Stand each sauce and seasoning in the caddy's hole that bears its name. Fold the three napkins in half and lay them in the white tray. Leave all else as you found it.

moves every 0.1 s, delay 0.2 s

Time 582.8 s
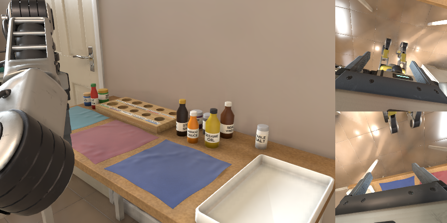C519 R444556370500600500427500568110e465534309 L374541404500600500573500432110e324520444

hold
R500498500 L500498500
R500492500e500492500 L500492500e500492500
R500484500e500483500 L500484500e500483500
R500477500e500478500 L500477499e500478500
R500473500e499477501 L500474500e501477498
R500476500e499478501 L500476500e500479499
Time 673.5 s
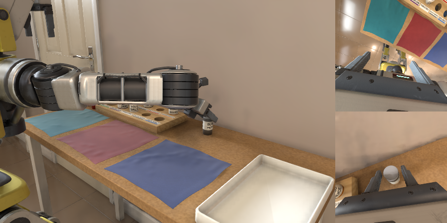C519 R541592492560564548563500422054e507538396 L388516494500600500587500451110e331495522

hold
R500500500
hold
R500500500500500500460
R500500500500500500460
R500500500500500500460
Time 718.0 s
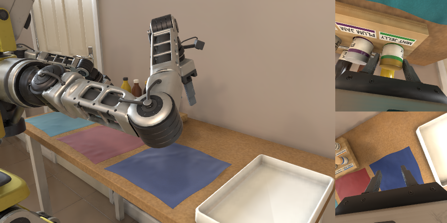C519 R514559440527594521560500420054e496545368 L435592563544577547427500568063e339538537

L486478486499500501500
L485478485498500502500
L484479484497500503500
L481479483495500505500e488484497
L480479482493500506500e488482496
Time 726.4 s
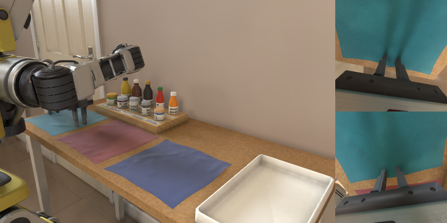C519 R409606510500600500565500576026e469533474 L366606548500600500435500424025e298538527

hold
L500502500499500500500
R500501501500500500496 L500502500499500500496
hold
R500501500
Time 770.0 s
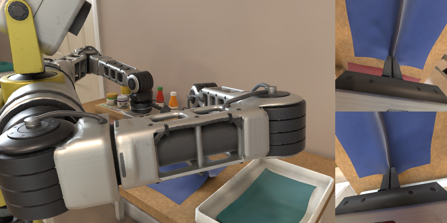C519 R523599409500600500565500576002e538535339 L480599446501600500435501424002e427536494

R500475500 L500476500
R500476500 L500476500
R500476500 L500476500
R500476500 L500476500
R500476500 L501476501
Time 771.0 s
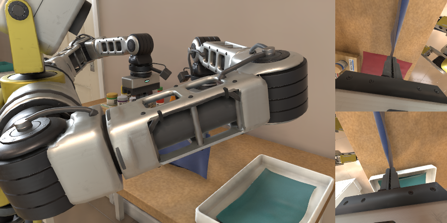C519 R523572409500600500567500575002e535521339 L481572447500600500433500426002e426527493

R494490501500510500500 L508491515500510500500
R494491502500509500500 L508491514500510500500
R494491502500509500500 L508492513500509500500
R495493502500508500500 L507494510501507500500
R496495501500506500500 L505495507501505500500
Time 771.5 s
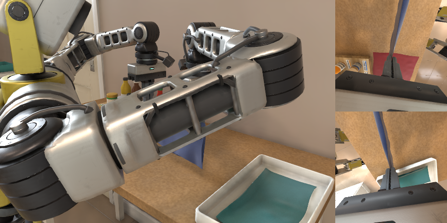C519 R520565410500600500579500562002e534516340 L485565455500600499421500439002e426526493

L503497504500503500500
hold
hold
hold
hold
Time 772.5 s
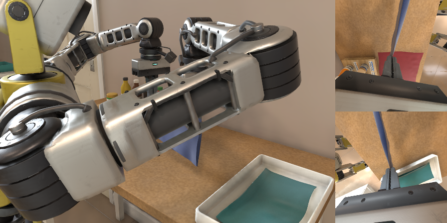C519 R518563411500600500584500555002e533515340 L487563458500600500416500445002e426525492

hold
hold
B500500496
B500500484
B500500467
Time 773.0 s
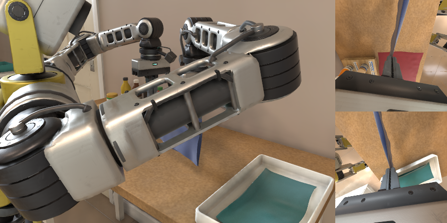C519 R519563411500600500584500555002e533515340 L487563458500600500416500445002e426525492

R501500499 L501500499 B500500452
B500500442
B500500438
B500500441
L500500500 B500500450
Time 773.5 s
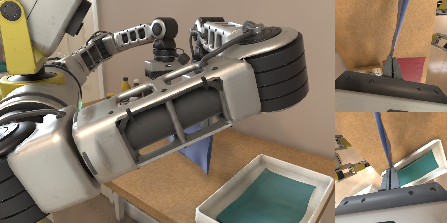C519 R524563398500600500590500543002e529515327 L500563450500600500410500457002e444525492

B500500464
B500500482
L499500501
R500500501
R500500501
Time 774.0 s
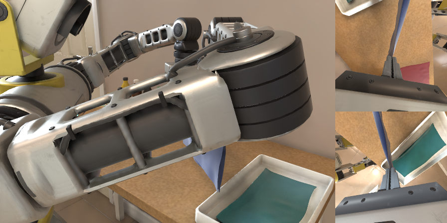C519 R529563383500600500596500527002e521515311 L513563437499600500404500473002e465525488

hold
hold
hold
hold
hold
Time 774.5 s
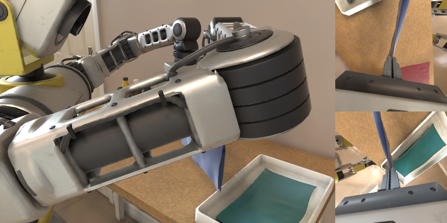C519 R529563383500600500596500528002e522515312 L513563438500600500404500472002e465525489

hold
hold
hold
hold
R501500497500502499500 L505500498500502499500
R503500494500504498500 L511500496501504498500
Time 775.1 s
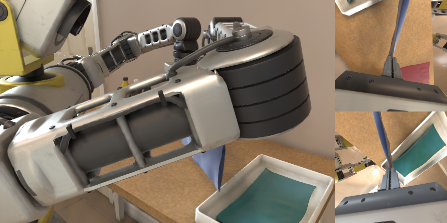C519 R529563383500600500596500528002e522515312 L513563438500600500404500472002e465525488

R505500491501506497500 L518500494501506497500
R506500489501509496500 L523500493501509496500
R507500487501510495500 L526500491501510495500
R507500487501510495500 L528500490501510495500
R508500487500511495500 L529500489501511495500
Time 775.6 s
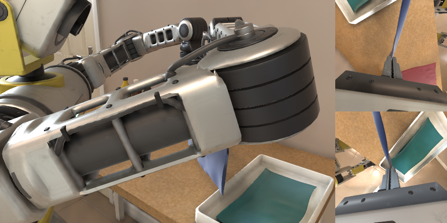C519 R531563380505600501598495519002e521514308 L520563435504600501402504482002e470524486

R508500488500511495500 L528500489500511494500
R507500488500511495500 L528500489500511494500
R507499488500511495500 L528500488500510495500e515497489
R508500489499510495500 L528500488500510495500e514496489
R508500489499510495500 L528500488499511494500
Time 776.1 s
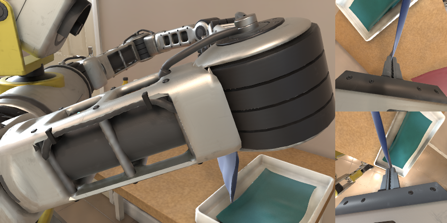C519 R535563373514599500599486498002e520512301 L536563429514599500401514502002e480524480

R507500490499511495500 L528500487499511494500
R507500490499511495500 L528500486499510495500
R507500491499511495500 L528500486499510495500
R508499491499511495500 L528500486498511495500
R508500492498511496500 L528500486498511495500
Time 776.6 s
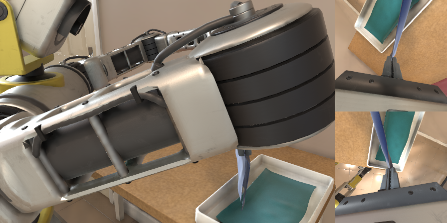C519 R539563367523597495595476479002e519510298 L551563422522597495405523521002e488523474

R508500492498510496500 L527500485498510494500
R508500492498510495500 L527500484498510494500
R508500492498511495500 L527499484498511495500e513500484
R508500493498511495500 L527500484498511495500
R509500494498510495500 L527500483498510495500
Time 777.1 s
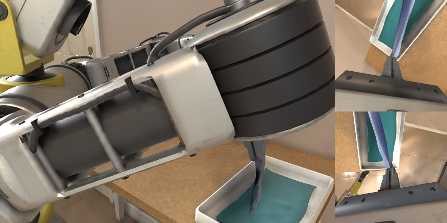C519 R543563362530595486586467461002e518508298 L566563414530595486414533539002e496526466

R509500494497510496500 L527500483497510496500
R509500494497511496500 L527500482497511496500
R510502494497510496500 L525503482497510496500
R511505492497508497500 L524504482497508496500
R512509491498506498500 L521508485499505497500
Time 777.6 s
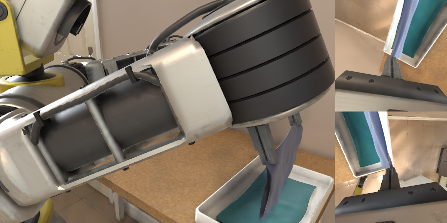C519 R548563359534591476573458446002e518507301 L581563404532591475426541554002e503528455

R512512490 L517512487500502498500
R510514491 L512515490
R507515493 L507515493
R501515499 L501514499
R495513505 L495513505
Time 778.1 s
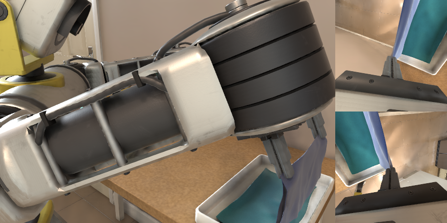C519 R554568354534589470567455441002e519510301 L592568396534589470433545559002e509532444

R491511508 L492512509
R491511509 L491511509e493502517
R491511508e501501508 L490511508
R490511508 L490510508
R490510508 L490511509
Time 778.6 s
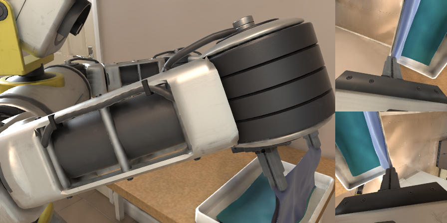C519 R552575356534589470567454442002e521513303 L589576399534589471433545559002e507535449

R491510508 L491510509
R491510509 L491510508
R490511509 L491511508
R490511508 L491511509
R491511508 L491510508
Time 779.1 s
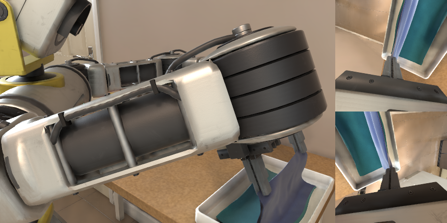C519 R547581361534589470567454441002e521514308 L584581403534589471433545559002e504537457

R491511508 L491510508
R491511508 L491511508
R491511507 L491512508
R492510507 L492511507
R493510506 L493510507
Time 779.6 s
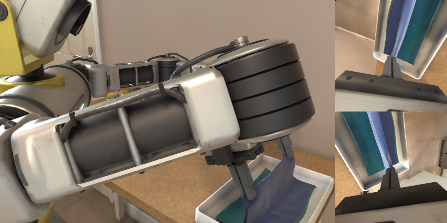C519 R542587365534589470567454441002e522517313 L579587408534589471433545559002e500540463

R493510506 L493510506
R492511506 L493511506
R493511506 L493511506
R493510506 L493511507
R493510507 L493511507
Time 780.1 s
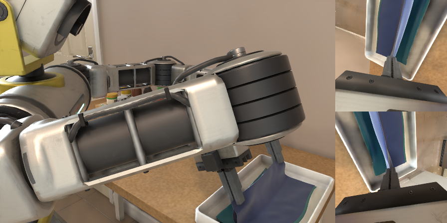C519 R537593369534589470567454442002e523520318 L575593411534589471433545559002e496543468

R493511507 L493510506
R493511506 L493510506
R494510505 L493510505
R495508504 L495508505e495500505
R496504503 L497504503
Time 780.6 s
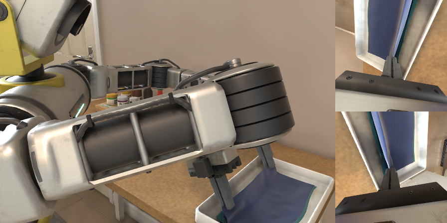C519 R534598372534589470567454442002e523524322 L571598414534589471433545559002e493546472

L499501501500501500500
hold
hold
R500501500500501500517 L500500500500500500517
hold
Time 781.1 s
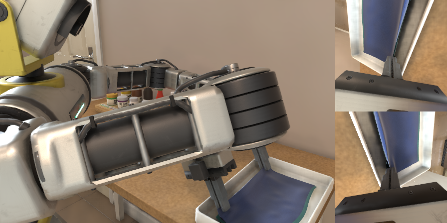C519 R532601374534589470567454442002e523525324 L569601416534589470433545559002e491546473

R500500500500500500500
hold
hold
hold
R499495501 L498495501
R497490503 L497490503
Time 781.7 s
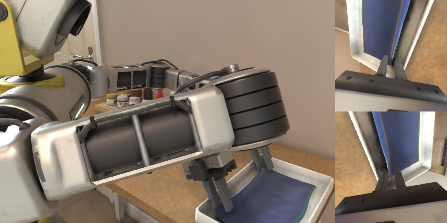C519 R532601374534589470567454441019e523525324 L569601416534589470433545559019e491546473

R495487504 L496486504
R495486504500500500527 L495486504500500500527
R495485504501499501500 L494485505500499501500
R496484504 L494484506501498502500
R497482504503497503500 L493482508503497504500
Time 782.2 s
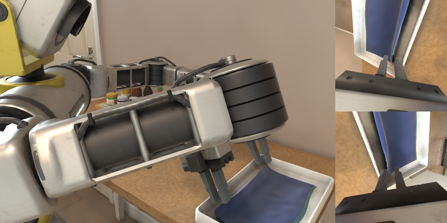C519 R530596375534589470567455441021e522522325 L568596418534589470433545559028e489544475

R498480504505495506500 L491480510505496505500
R499479504506494507500 L489479511505494507500
R499479504505494508500 L489479512505493508500
R500481505505493508500 L489481513506493508500e501484498
R501484505505492507500 L488484513505492507500e498484500
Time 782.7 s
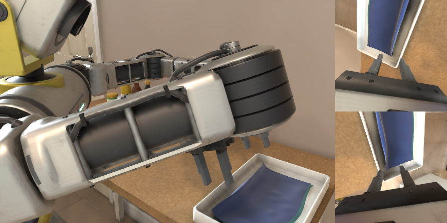C519 R529586377529593479574464443046e522518320 L563586422529593478426536557046e488538476

R501488505504491506500 L486488514504491507500
R501492506503491506500 L485492515504491507500
R502494507503491506500 L485494516503491506500
R502495507503490506500 L485495516503490505500
R503495507503490506500 L485495515503490506500
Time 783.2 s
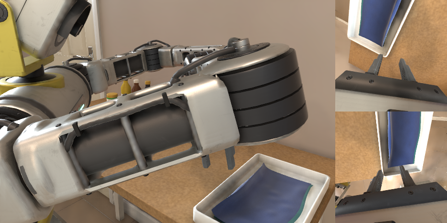C519 R529577380519598490586479454046e522518314 L556578430518598490414521547046e487531476

R503496507502490505500 L485495514502490506500
R502496508502490505500 L484496514502490506500
R502495509502490506500 L484496515502490506500
R503496509501491506500 L485495513502491506500
R503496508501491505500 L486496511501492505500
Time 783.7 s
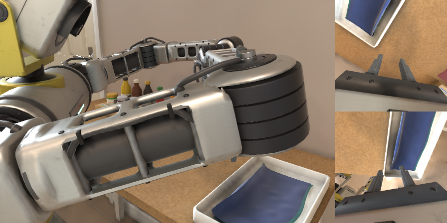C519 R530575384509600497595491470046e523520314 L547575438509600497405509530046e483530479

R502497506501493504500 L489497509501493504500
R501498504501496503500 L493498506501495503500
R501499502500498501500 L497499503
hold
R500500500
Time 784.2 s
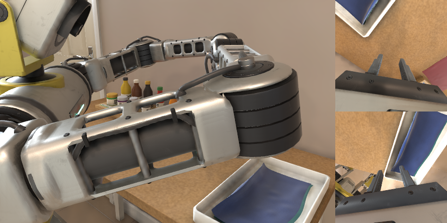C519 R531573388500600500599500484046e523522317 L541573444501600500401501516046e480529481

hold
B500500501
B500500505
B500500513
B500500523
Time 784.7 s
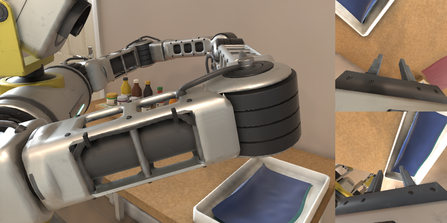C519 R532573389500600500599500485046e523522317 L540573444500600500401500516046e479529482

R499500501 L499500501 B500500532
B500500541
R500500501 B500500549
B500500557
L499500501 B500500563
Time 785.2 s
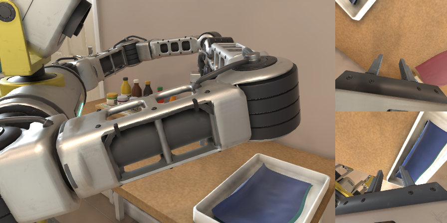C519 R528573400500600500600500496046e528522326 L530573456500600500400500504046e467529486

B500500568
B500500572
R499500500 B500500576
B500500579
L500500500500499500500 B500500580
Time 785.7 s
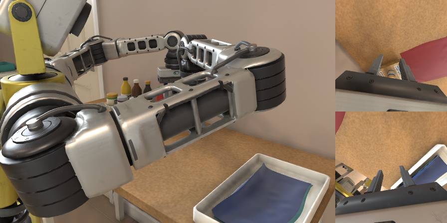C519 R517573421500600500598500519046e534522351 L506573476500600500402500481046e436529491

B500500580
B500500579
B500500576
B500500573
B500500569
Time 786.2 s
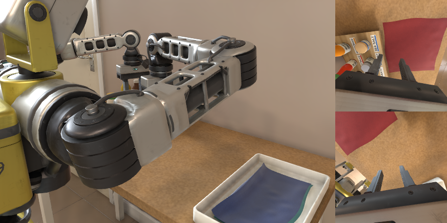C519 R493573445500600500586500550046e533522382 L465573494500600500414500449046e398529486

B500500563
B500500556
B500500549
R501500500 L501500500 B500500542
B500500533
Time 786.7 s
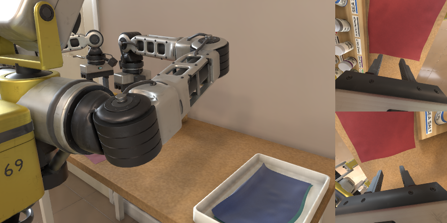C519 R472573458500600500572500570046e525522407 L432573498500600500429500430046e368529473

B500500524
B500500514
R501500500 L501500500499501500500
hold
hold
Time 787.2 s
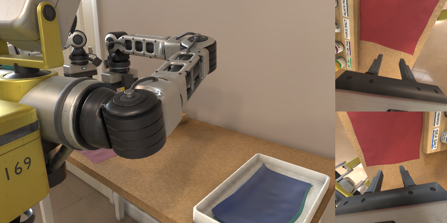C519 R463573461500600500565500576046e519522417 L419573497500600500436500423046e356529465

hold
R500501500 L500501500
R501506500 L501506500
R501512499500501500500 L502513500
R502519499 L503520501501501500500
R502525498500501500500 L504525501501502500500
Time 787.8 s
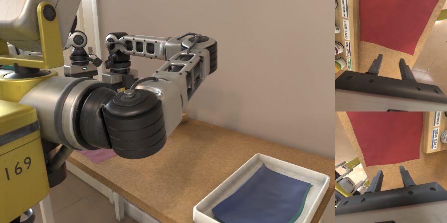C519 R463574461500600500565500576046e520523417 L420574497500600500435500424046e356529465

R502528498500501500500 L505527500
R503527498500502500500 L505527500500501500500
R503527498 L504527500500502500500
R502527498500501500500 L504527500
R502523499500501500500 L504523500500501500500
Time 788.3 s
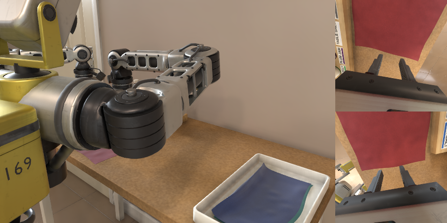C519 R464587460500600500567500574046e522529417 L422587498500600500433500425046e357535466

R501519500 L502519501e502504501
R501516500500501501500 L501516501
R500515500 L500515500
R500514500 L500514500
R500513499 L500513500
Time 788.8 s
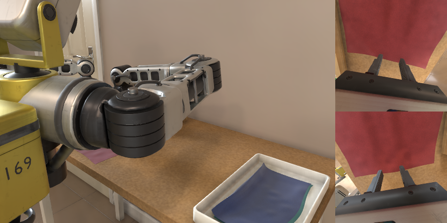C519 R465599459500600500568500573046e523535417 L424599498500600500432500427046e359538467

R500510500 L500510500
R500507500 L500507500
R500506500 L500506500
R500505500 L500505500
R500503500 L500503500
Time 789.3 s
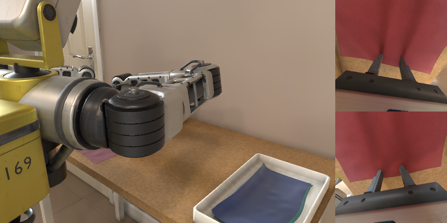C519 R465605459500600500568500573046e523539417 L424605498500600500432500427046e359541467

hold
hold
R500501500500500500494 L500502500499500500494
hold
hold
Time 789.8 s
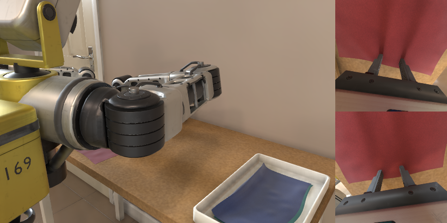C519 R465606459500600500568500573044e523539418 L424606498500600500432500427046e359542467

L500502500500501500500
R500501501500500500497 L500502500500501500496
L500502499500500500500
hold
hold
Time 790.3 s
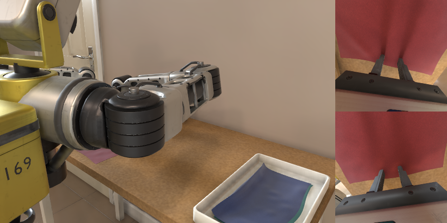C519 R465606459500600500568500573038e523539418 L424606498500600500432500427037e359542467

R500501500500500500495 L500502500499500500496
hold
hold
R500501500500500500496 L499502500500500500496
hold
hold
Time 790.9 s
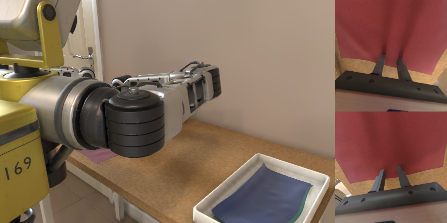C519 R465606459500600500568500573033e523539418 L424606498500600500432500427033e359542467

R500501501500500500495 L499502499500500500495
hold
L500502500
R501501500500500500497 L500502500499500500497
hold
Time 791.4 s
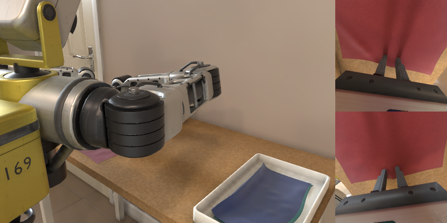C519 R465606459500600500568500573024e523539418 L424606498500600501432501427024e359542467

hold
R500501501500500500495 L499502500500500500495
hold
hold
R500501500500500500496 L499502500500500501495
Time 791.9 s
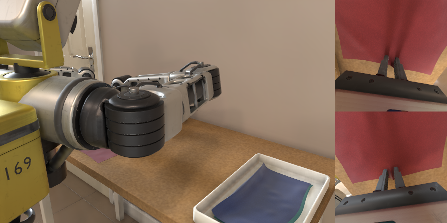C519 R465606459500600500568500573017e523539418 L424606498501600500432500427017e359542467

hold
hold
R501501500500500500496 L499502500499500500497
L499502500499500500497
hold
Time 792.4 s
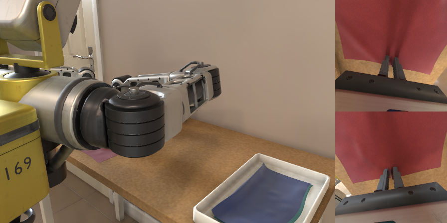C519 R465606459500600500568500573013e523539418 L424606498500600500432500427013e359542467

R501501500500500499495 L499502500500500501495
R501501500500500499495 L499502500500500501495
hold
L499502500500500500500
hold
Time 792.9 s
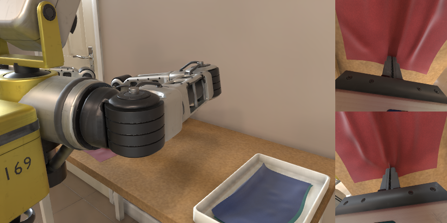C519 R465606459500600501568500573002e523539418 L424606498500600500432500427002e359542467

hold
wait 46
R500497500 L499497500
R500491500 L499490499
R500484500 L499483500
R500479500 L500479500
